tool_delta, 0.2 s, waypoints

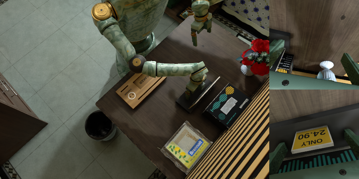R 271 1068 407, 12 98 -12, 70 0 71, 110. L 308 924 664, 24 94 -24, 70 1 71, 110. Base. Camera 1857, -6 93 37, 100 6 0

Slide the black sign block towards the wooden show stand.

R503491506500500500500 L500500501 B500500500
